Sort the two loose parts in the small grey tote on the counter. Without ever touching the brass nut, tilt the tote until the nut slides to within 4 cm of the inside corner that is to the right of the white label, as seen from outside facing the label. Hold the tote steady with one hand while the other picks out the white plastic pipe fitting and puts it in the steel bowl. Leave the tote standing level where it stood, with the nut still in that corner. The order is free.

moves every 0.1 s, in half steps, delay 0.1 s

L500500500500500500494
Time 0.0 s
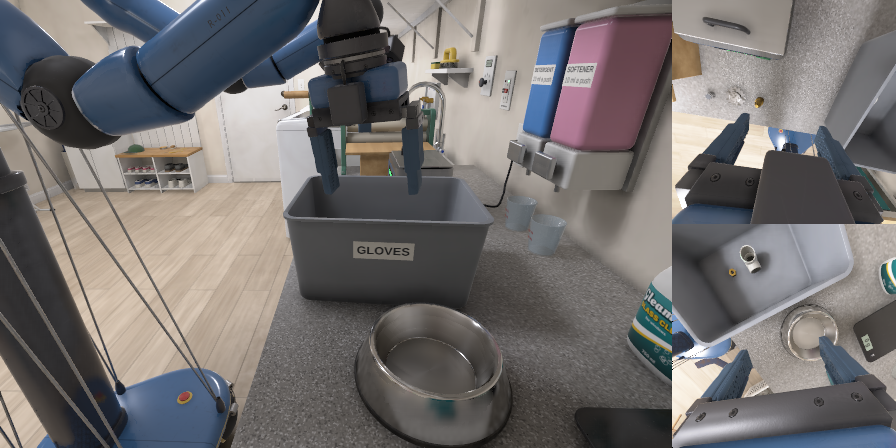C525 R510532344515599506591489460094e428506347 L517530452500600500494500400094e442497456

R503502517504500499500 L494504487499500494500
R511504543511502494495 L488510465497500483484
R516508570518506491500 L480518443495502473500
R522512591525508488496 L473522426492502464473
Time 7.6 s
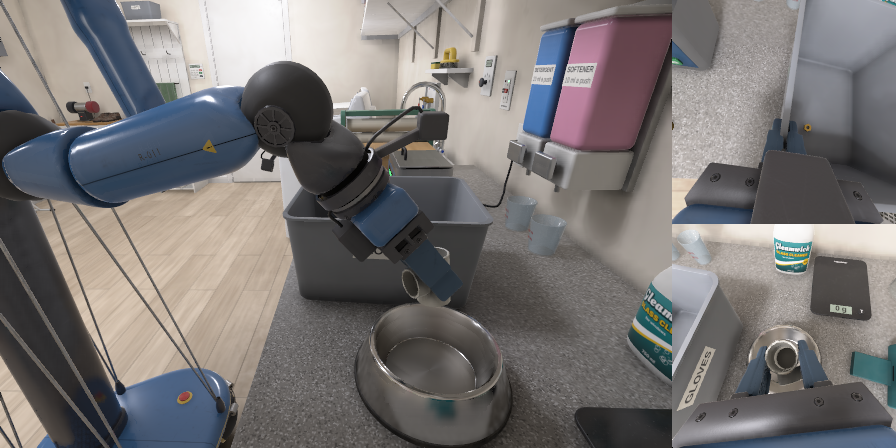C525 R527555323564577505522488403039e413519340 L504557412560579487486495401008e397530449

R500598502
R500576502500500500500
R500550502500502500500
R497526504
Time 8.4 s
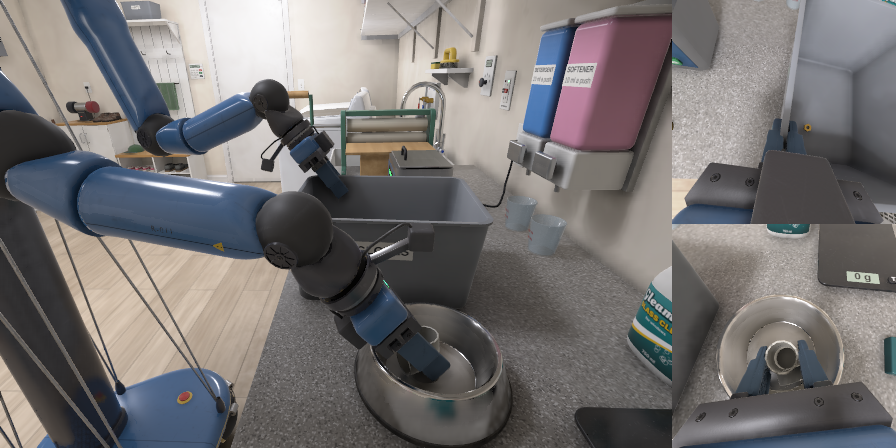C525 R527579323564577504520488403039e413518340 L504557412560579487486495401008e397530449

hold
R500498500500500500524
hold
hold
hold
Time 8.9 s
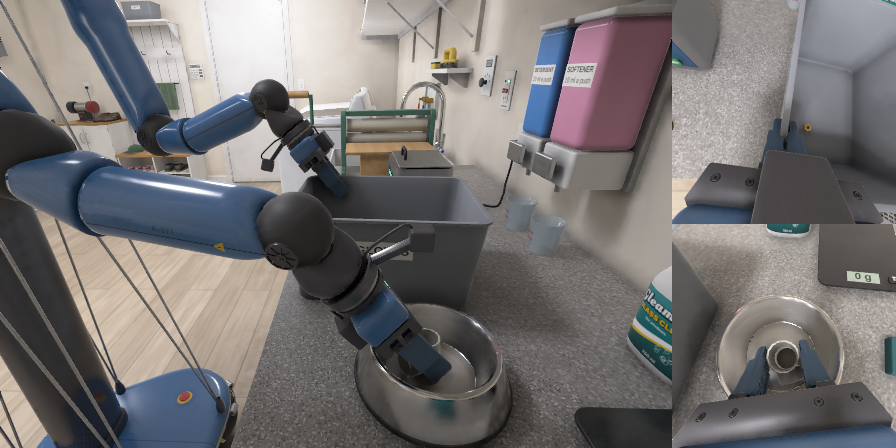C525 R527579323564577504520488403050e413518340 L504557412560579487486495401008e397530449

hold
hold
R498496500
R488480500
R478462498
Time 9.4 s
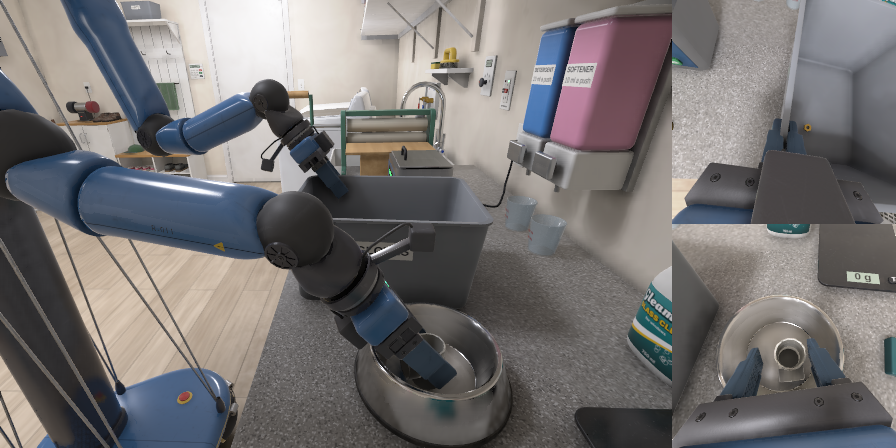C525 R527578323564577504520488403063e413518340 L504557412560579487486495401008e397530449

R471444493
R466430484500504500500
R464426473500506500500
R466426465500508500500
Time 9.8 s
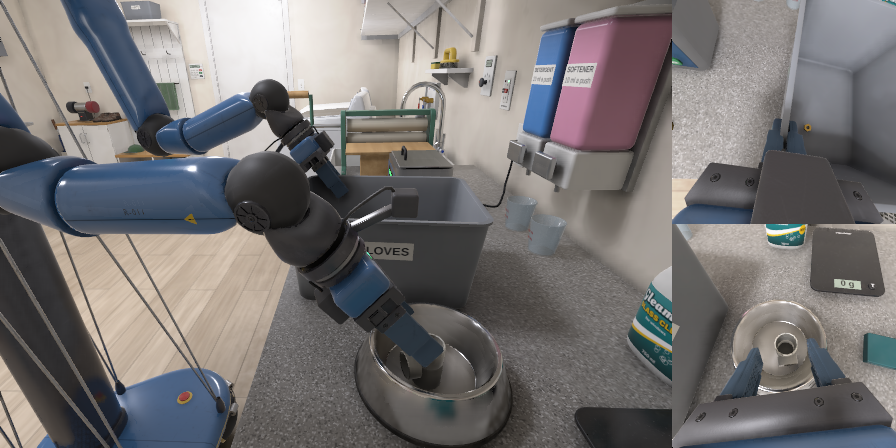C525 R521567321564577503519488402063e406523340 L504557412560579487486495401008e397530449

R470434466502508500500
R477446469500506500500
R487470483500504500500
hold
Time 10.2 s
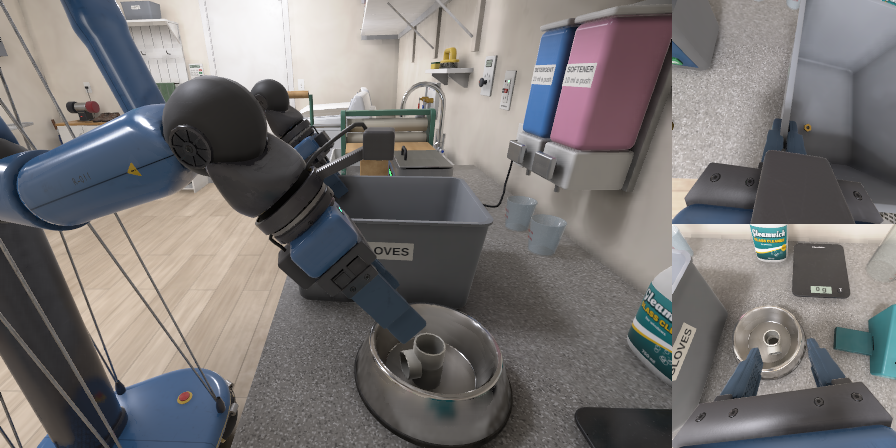C525 R514552314564576500514488402063e402525339 L504557412560579487486495401008e397530449

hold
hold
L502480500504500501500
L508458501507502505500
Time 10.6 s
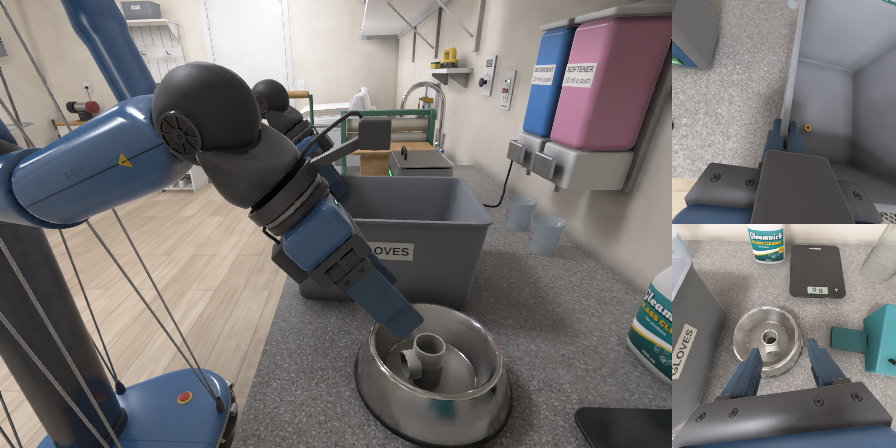C525 R514551313564576500513489401063e402525339 L504557412560579488486495401008e397530449

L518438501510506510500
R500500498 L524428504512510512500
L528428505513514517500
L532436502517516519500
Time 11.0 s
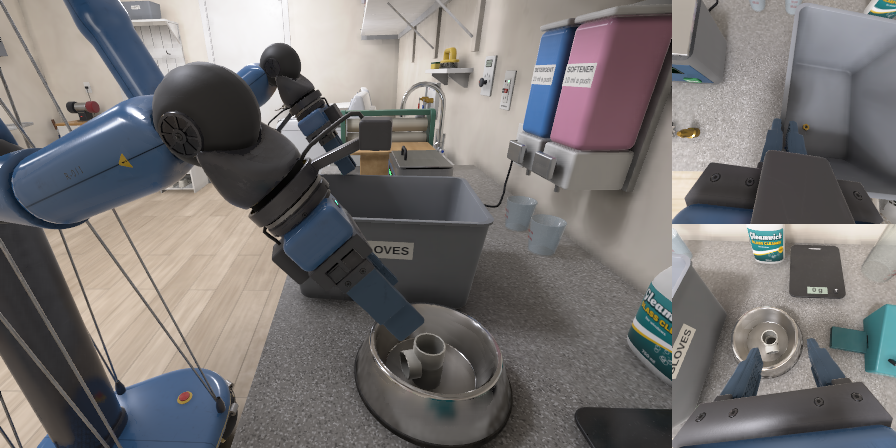C525 R514551313564576500513489401063e402525339 L508543413552585492480503402010e406526445

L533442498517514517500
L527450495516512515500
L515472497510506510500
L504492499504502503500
